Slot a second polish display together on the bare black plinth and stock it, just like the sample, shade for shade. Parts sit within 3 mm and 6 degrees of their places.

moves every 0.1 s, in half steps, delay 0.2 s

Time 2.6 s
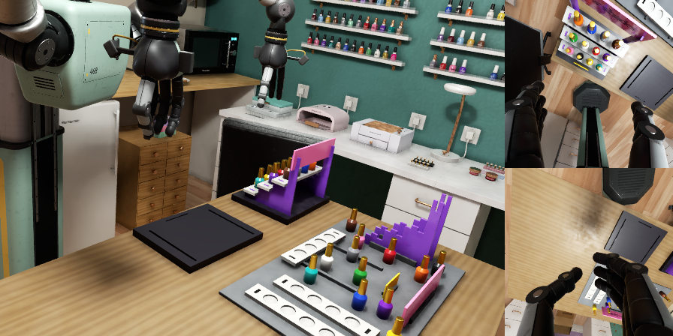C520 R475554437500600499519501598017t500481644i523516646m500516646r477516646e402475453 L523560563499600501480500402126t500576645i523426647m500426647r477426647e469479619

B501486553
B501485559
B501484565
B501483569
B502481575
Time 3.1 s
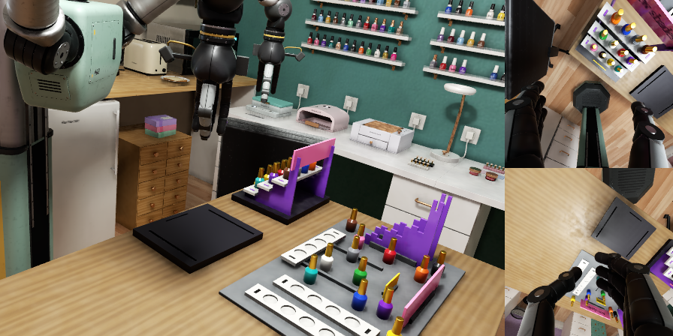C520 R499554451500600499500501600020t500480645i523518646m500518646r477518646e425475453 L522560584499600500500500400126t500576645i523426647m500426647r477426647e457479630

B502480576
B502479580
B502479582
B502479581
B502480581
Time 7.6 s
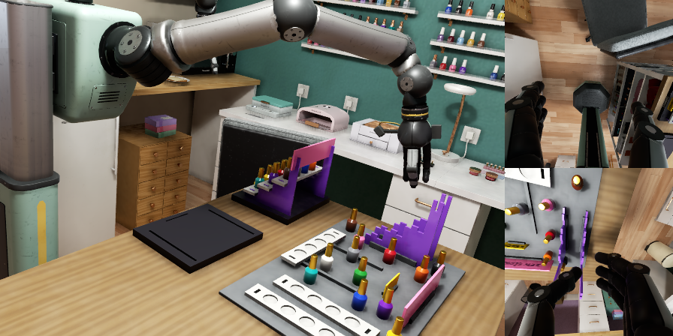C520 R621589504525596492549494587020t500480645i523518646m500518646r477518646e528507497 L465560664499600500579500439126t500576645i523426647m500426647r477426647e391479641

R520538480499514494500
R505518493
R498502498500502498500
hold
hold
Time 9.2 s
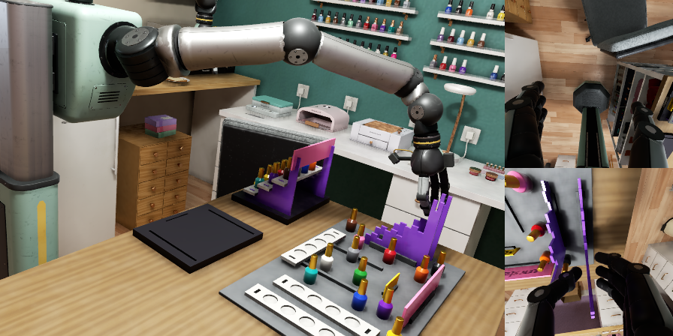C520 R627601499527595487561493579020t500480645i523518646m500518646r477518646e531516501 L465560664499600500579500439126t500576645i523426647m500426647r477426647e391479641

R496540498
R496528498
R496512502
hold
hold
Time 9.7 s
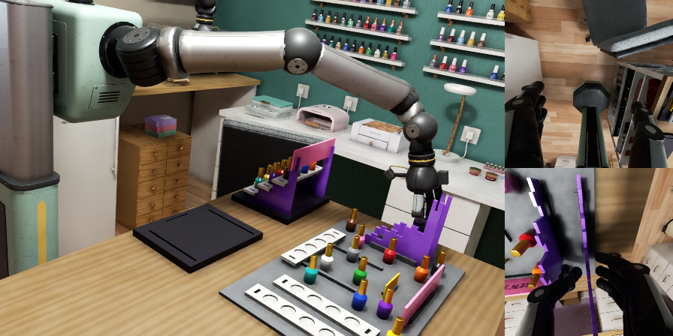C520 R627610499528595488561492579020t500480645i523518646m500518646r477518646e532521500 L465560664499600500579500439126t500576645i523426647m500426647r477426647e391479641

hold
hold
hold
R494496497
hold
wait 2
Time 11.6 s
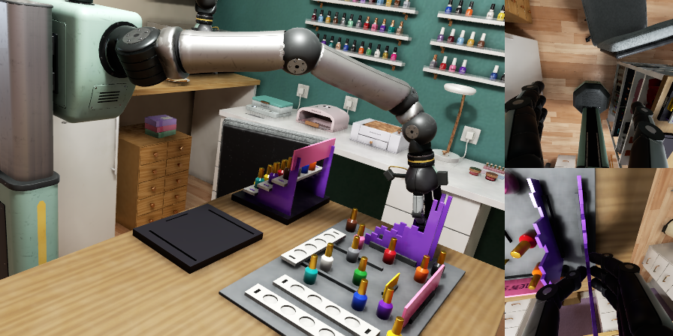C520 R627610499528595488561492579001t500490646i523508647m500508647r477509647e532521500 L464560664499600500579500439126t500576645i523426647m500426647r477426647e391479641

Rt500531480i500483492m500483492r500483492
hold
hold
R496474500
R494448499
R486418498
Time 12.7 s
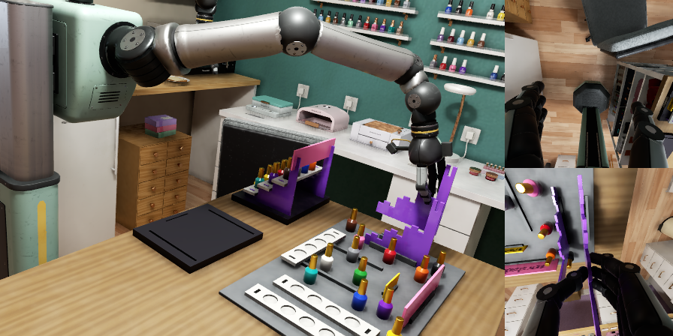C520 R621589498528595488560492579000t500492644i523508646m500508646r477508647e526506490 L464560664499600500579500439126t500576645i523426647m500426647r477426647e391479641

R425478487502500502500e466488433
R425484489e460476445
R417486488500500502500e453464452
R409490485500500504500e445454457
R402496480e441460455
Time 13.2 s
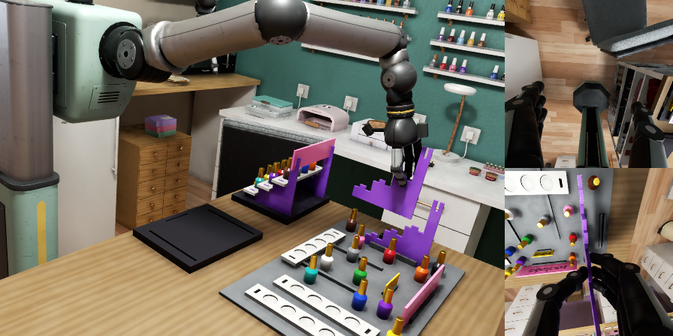C520 R602581494528595489560492579000t500492644i523508646m500508646r477508647e513501470 L465560663499600500579501439126t500576645i523426647m500426647r477426647e391480641

R394502477502502502500e434474446
R384508476e428480443
R382512476502500504500
R380518476
R382524478e425504451
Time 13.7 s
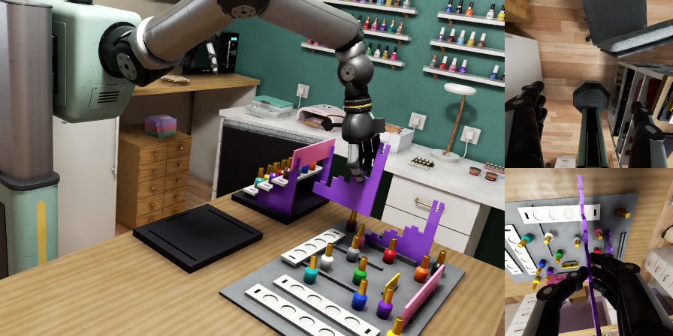C520 R574582488526596489561492579000t500492644i523508646m500508646r477508647e493493454 L465560664499600500579500439126t500576645i523426647m500426647r477426647e391479641

R384530478502500502500
R392538479502500504500
R406542481
R433542486
R461534493
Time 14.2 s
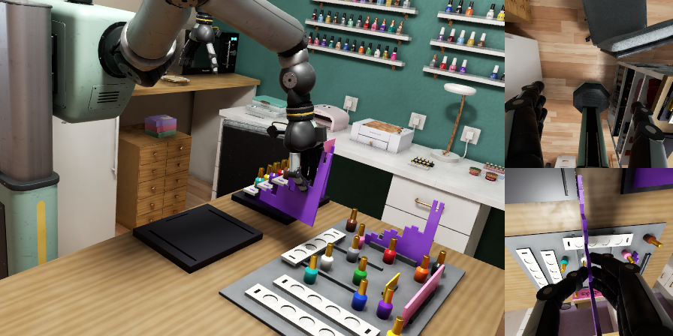C520 R543591481524596490562493579000t500492644i523508646m500508646r477508647e473493443 L464560664499600500579500439126t500576645i523426647m500426647r477426647e391480641

R484518498
R494504499t500529481i500482491m500483491r500482491
hold
R496496500502500500500
hold
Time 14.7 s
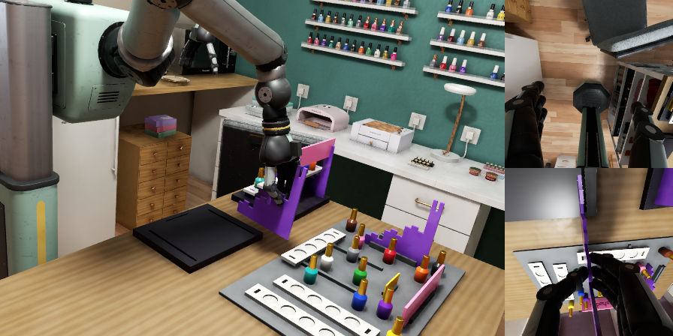C520 R536598480524597490562493578000t500492644i523508646m500508646r477508646e471494442 L465560664499600500579501439126t500576645i523426647m500426647r477426647e392480641

hold
hold
hold
R498498500
R500500500
hold
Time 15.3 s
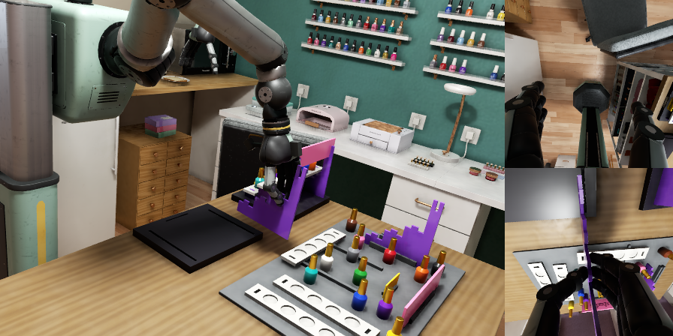C520 R536598480524597491562492578000t500492644i523508646m500508646r477508646e471494442 L465560664499600500579500439126t500576645i523426647m500426647r477426647e391480641

hold
hold
R496496500 B496503500
B487508500
B475515500
B464522501
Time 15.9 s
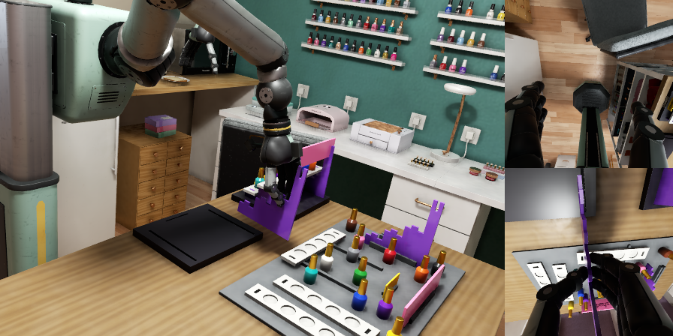C520 R536598480523597491562493578000t500492644i523508646m500508646r477508646e468494441 L464561663499600500579501439126t500576645i523426647m500426647r477426647e389480640

B456528501
B451531500
R498498500 B450532500
B450531501
B455528501
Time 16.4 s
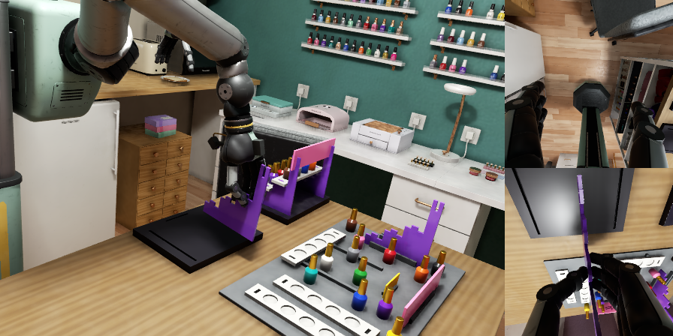C520 R510597470524597491562492578000t500492644i523508646m500508646r477508646e441494431 L437560654500600500579500439126t500576645i523426647m500426647r477426647e361480630

B461524501
B472518500
B482511500
hold
hold
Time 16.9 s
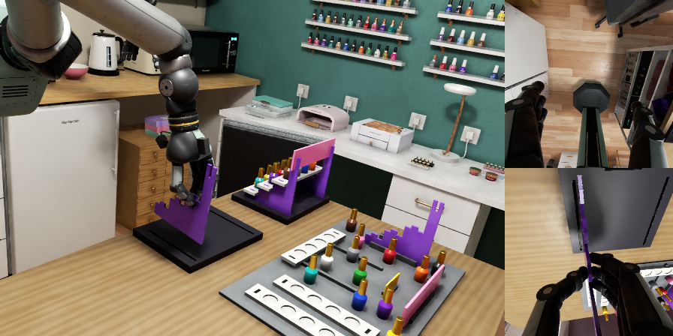C520 R487597462524597491561492579000t500492644i523508646m500508646r477508646e422494424 L414560645500600500579500439126t500576645i523426647m500426647r477426647e342480622

hold
hold
hold
hold
hold
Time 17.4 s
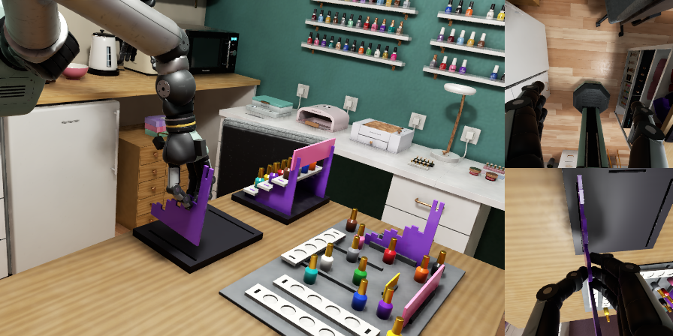C520 R488598462523597491561493579000t500492644i523508646m500508646r477508646e422494424 L415561646499600500579501439126t500576645i523426647m500426647r477426647e341480622

hold
Rt500529483
hold
R496494500
R494484501
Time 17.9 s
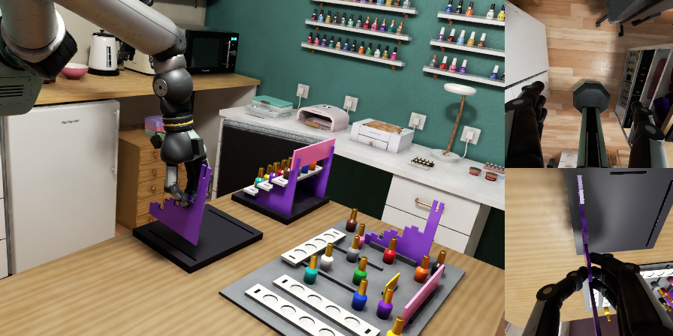C520 R487598462524597491561493579000t500492645i523508646m500508646r477508646e422494424 L414560646499600500579501439126t500576645i523426647m500426647r477426647e341480622

R496484502
R498514502500502500500
R500542502
R500546502
R498532500498500500500
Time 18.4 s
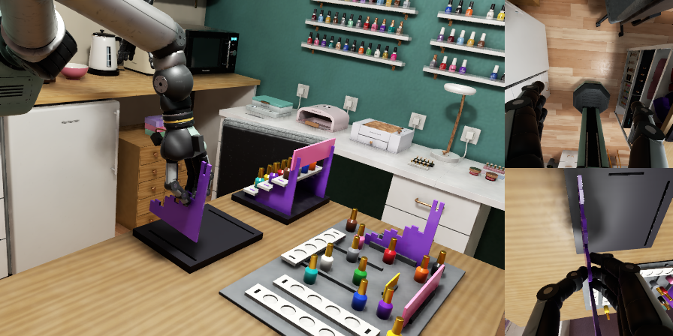C520 R487599462524597491562493578000t500492645i523508646m500508646r477508646e424495424 L414560646499600500579500439126t500576645i523426647m500426647r477426647e341480622

R496514500
R494500499500500500500
hold
hold
hold
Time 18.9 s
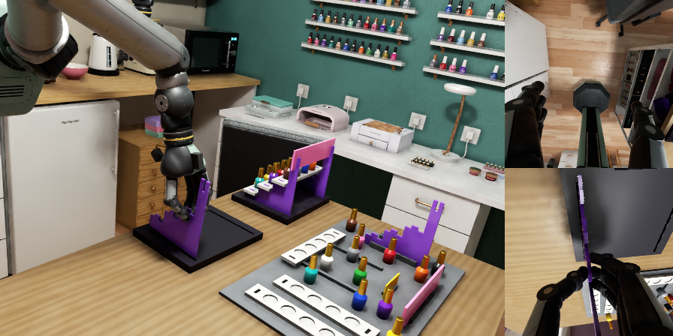C520 R487605462523597490562493578000t500492645i523508646m500508646r477508646e426497424 L414560646499600500579500439126t500576645i523426647m500426647r477426647e341480622

R497500494504498497500
R495500489507498493500
R495502493
R494504497502500498500
R496506500
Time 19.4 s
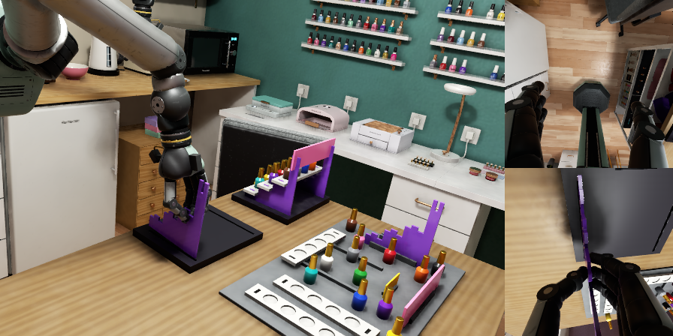C520 R487606461526596493561489578000t500492645i523508646m500508646r477508646e422497422 L414560646499600500579500439126t500576645i523426647m500426647r477426647e341480622

R498504498
R500504498
R500502498
R498502500498500498500
R496504502498500496500
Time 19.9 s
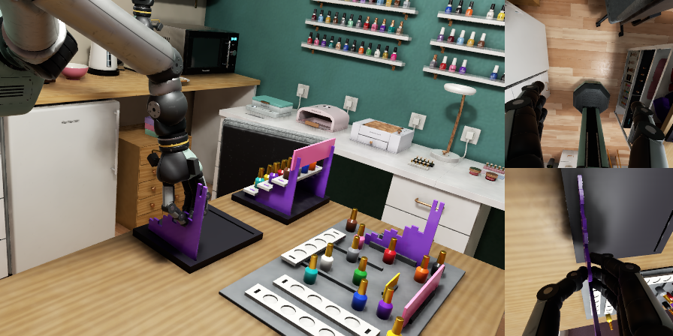C520 R487608461526596494561489578000t500492645i523508646m500508646r477508646e423498422 L414560646499600500579500439126t500576645i523426647m500426647r477426647e341480622

R494506503497500496500
R494504503497500496500
R494502503497500496500
R494502501
hold
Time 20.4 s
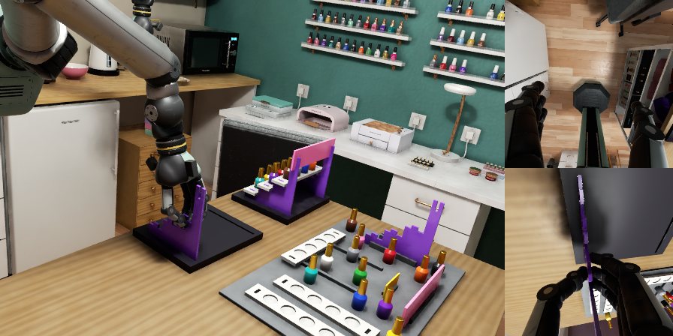C520 R486609461529595491561488579000t500492645i523508646m500508646r477508646e424499422 L414560646499600500579500439126t500576645i523426647m500426647r477426647e341480622

R496502500
hold
hold
R498498500500500500500
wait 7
Rt500522488i500486493m500487494r500486493
Rt500508497i500495498m500495498r500495498
Rt500499500i500501500m500501500r500501500
hold
Rt500499500i500501500
Rm500501500r500501500
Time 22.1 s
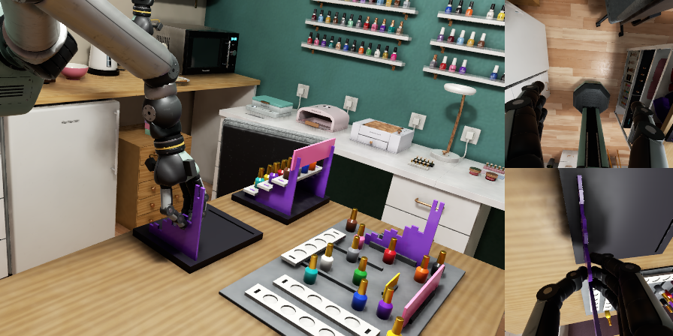C520 R486609462530595490561489579003t500489645i523510647m500510647r477510647e424499422 L414560646499600500579500439126t500576645i523426647m500426647r477426647e341480622

Rt500498500i500503500m500503500r500503500
Rt500493499i500506499m500507499r500507499
Rt500489499i500508500m500508500r500508500
Rt500492499i500506500m500505500r500506500
Rt500496500r500503500
Ri500501500m500501500
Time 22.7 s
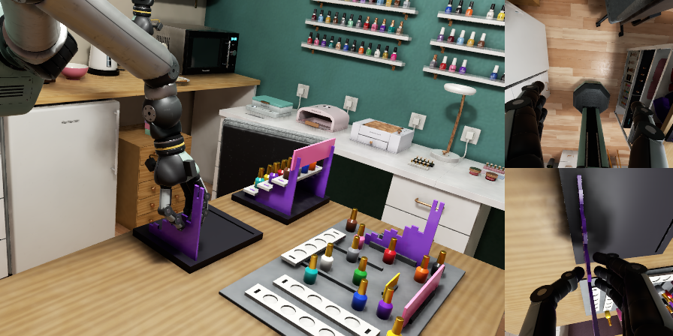C520 R486609462530595490561489579018t500481645i523517647m500517646r477517647e424499422 L414560646499600500579500439126t500576645i523426647m500426647r477426647e341480622

R496494500
R496478500
R496456500
R496426502
R500402502e458478501
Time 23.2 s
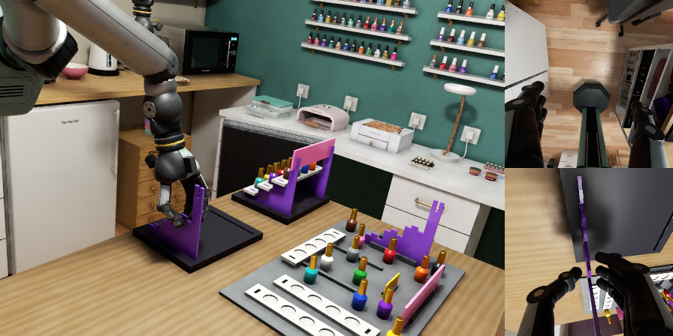C520 R486605462530595490561489579020t500480645i523518647m500518646r477518646e422496423 L414560646499600500579500439126t500576645i523426647m500426647r477426647e341480622

R513392506e469480504
R533394508e494472517
R561408515
R584426524500500502500
R599444530
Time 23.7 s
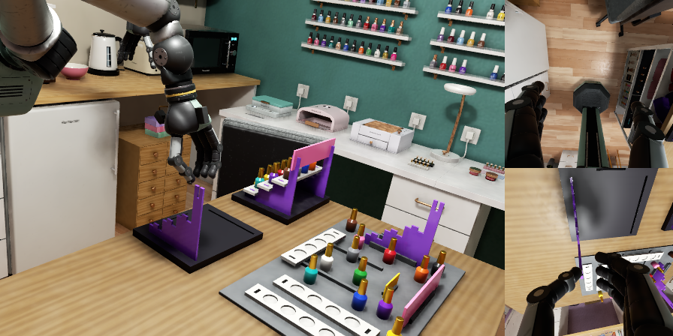C520 R493578464531595490561489579020t500480645i523518647m500518646r477518646e417489426 L414560645499600500579500439126t500576645i523426647m500426647r477426647e341480622

R605456531
R605468531498500500500
R605476531
R607484531e588498569
R611488529498500498500
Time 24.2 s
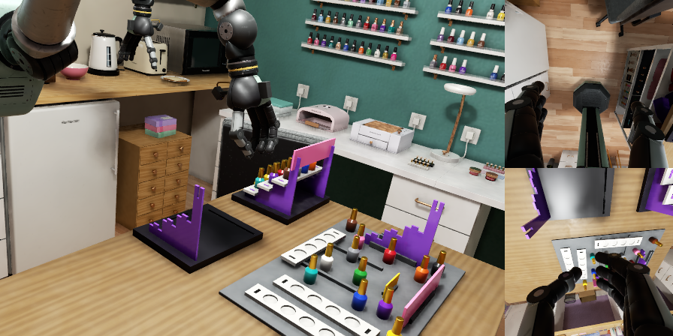C520 R522567473529595490561490579020t500480645i523518647m500518646r477518646e441486440 L414560646499600500579500439126t500576645i523426647m500426647r477426647e341480622

R609494529
R605500529
R598502526498500498500
R594504523
R590510523
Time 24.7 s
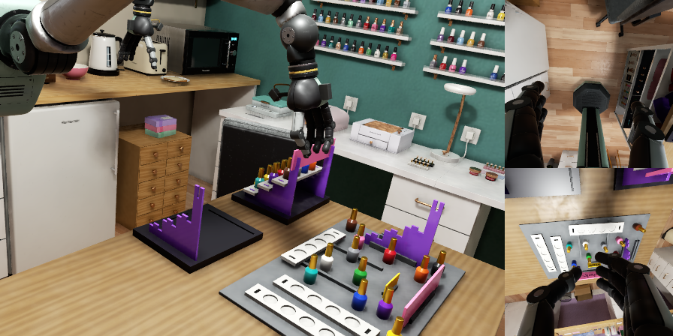C520 R552567482528595489561492579020t500480645i523518647m500518646r477518646e462488462 L414560646499600500579501439126t500576645i523426647m500426647r477426647e341479622

R588516523498500498500e557540612
R578520521e550544607
R554526517498498498500e536546573
R531524510
R512512503
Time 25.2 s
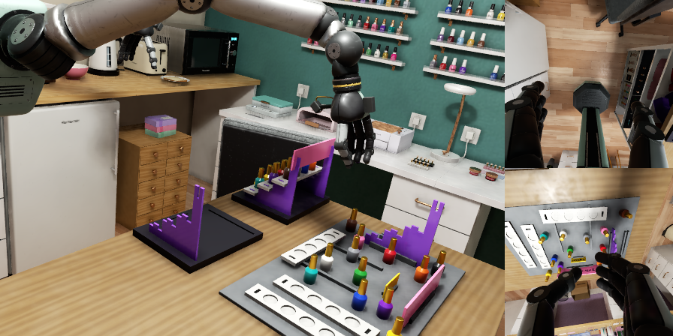C520 R574574488527595487561493579020t500480645i523518647m500518646r477518646e476499488 L414560646499600500579500439126t500576645i523426647m500426647r477426647e341479622

hold
hold
hold
hold
R496498500
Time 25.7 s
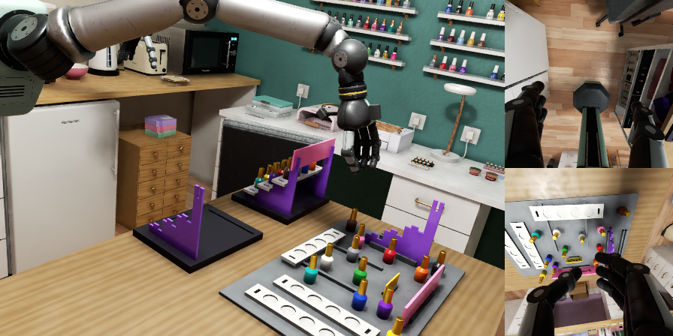C520 R576575489528595488561492579020t500480645i523518647m500518646r477518646e477501490 L414560646499600500579500439126t500576645i523426647m500426647r477426647e341479622

B503496500
B510486500
B519474500
B527463500
B532456499
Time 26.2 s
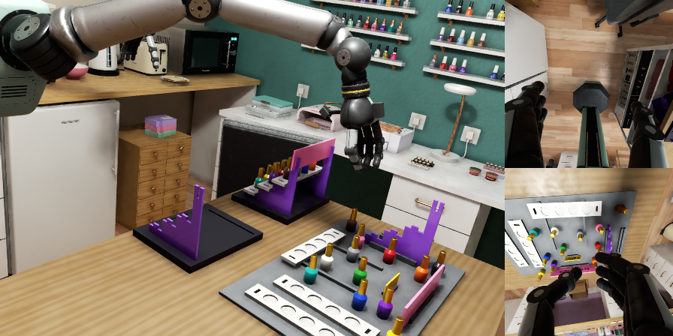C520 R582574489529595488560492579020t500480645i523518647m500518646r477518646e484501490 L419560645500600500579500439126t500576645i523426647m500426647r477426647e348480622

B534454499
B532456500
B527462500
B522470500
B513482500
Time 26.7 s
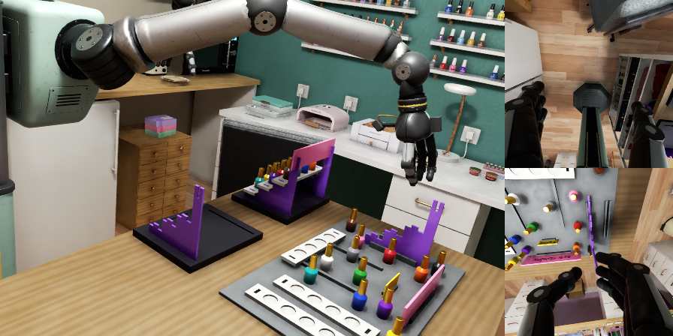C520 R614576487528595488561493579020t500480645i523518647m500518646r477518646e513501488 L452561644499600500579501439126t500576645i523426647m500426647r477426647e377479621

hold
hold
hold
hold
hold
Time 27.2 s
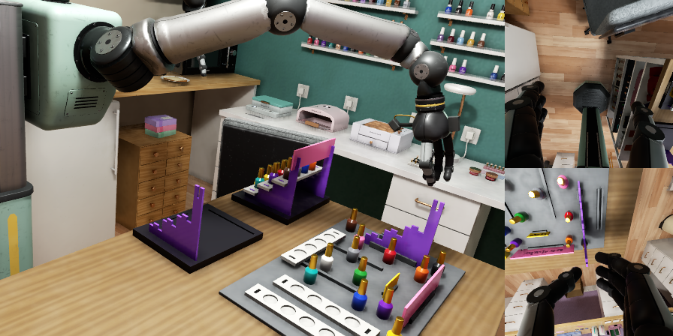C520 R617574487528595488561492579020t500480645i523518647m500518646r477518646e518500488 L455560644500600500579500439126t500576645i523426647m500426647r477426647e382479621

hold
hold
hold
hold
hold
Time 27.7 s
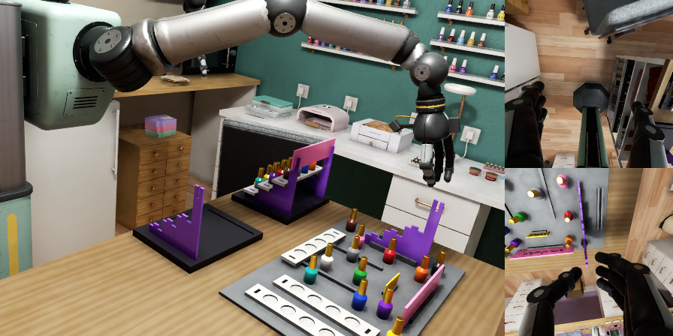C520 R618576487528595488561493579020t500480645i523518647m500518646r477518646e519501488 L457560644499600500579501439126t500576645i523426647m500426647r477426647e383480621

R496514502
R496538502
R494570501
R494588501
R494582499
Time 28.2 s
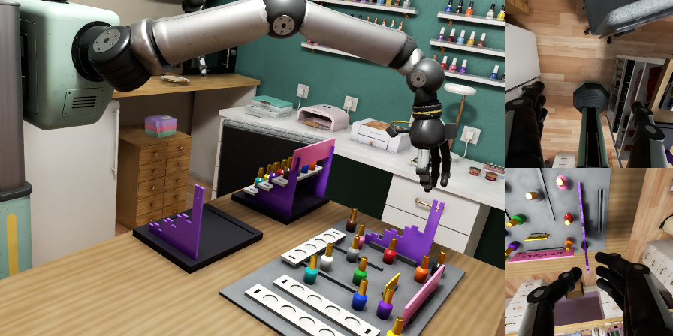C520 R618584488528595488561493579020t500480645i523518647m500518646r477518646e520504487 L456560644499600500579500439126t500576645i523426647m500426647r477426647e383480621

R494558499
R496528502
R496506500
hold
R494496499
